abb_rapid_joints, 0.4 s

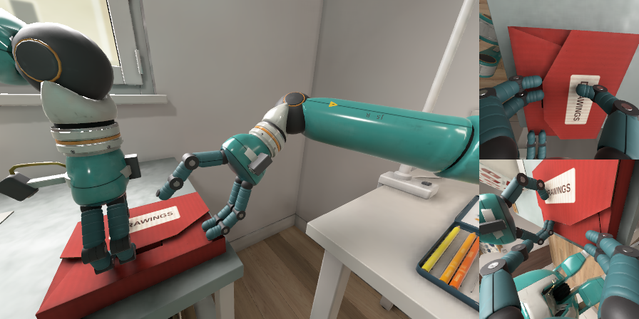R joints 70 34 -46 91 -75 73 -62, 406 71 812, -42 71 -56, 23 -52 -82, 81, tips 0 -49 146, 12 48 146, -12 48 146. L joints 99 68 -90 127 -103 71 113, 391 177 766, 1 1 -100, 87 49 2, 46, tips 0 33 131, 12 -31 131, -12 -29 131. Torso joints 403. Base. Head 0 20. Camera 191 0 971, 94 0 -34, 0 -100 0
T_ROB_R: MoveAbsJ [70.4,33.9,-46.1,90.7,-75.1,73.4,-62.4], vmax, fine, tool0;
T_ROB_R: g_MoveTo 80.7;
T_ROB_R: Set_thumb [0.0,-49.5,145.6];
T_ROB_R: Set_index [11.5,48.4,146.5];
T_ROB_R: Set_middle [-11.5,48.3,146.4];
T_ROB_L: MoveAbsJ [98.7,68.3,-90.0,127.0,-103.1,71.4,112.5], vmax, fine, tool0;
T_ROB_L: g_MoveTo 45.8;
T_ROB_L: Set_thumb [0.0,32.7,131.2];
T_ROB_L: Set_index [11.5,-31.3,130.7];
T_ROB_L: Set_middle [-11.5,-29.0,130.6];
Set_torso [402.6];
Set_base [0.0,0.0,0.0];
Set_head [0.1,19.9];

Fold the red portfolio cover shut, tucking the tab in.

T_ROB_R: MoveAbsJ [69.7,33.7,-46.4,90.0,-75.2,73.4,-63.3], vmax, fine, tool0;
T_ROB_R: g_MoveTo 94.2;
T_ROB_R: Set_thumb [0.0,-49.0,145.6];
T_ROB_R: Set_index [11.5,64.3,145.0];
T_ROB_R: Set_middle [-11.5,58.3,145.4];
T_ROB_L: MoveAbsJ [97.8,68.5,-89.4,125.0,-99.3,69.7,109.0], vmax, fine, tool0;
T_ROB_L: g_MoveTo 46.4;
T_ROB_L: Set_thumb [0.0,33.2,130.8];
T_ROB_L: Set_index [11.5,-31.9,130.6];
T_ROB_L: Set_middle [-11.5,-30.6,130.6];
Set_base [0.1,-0.1,0.0];
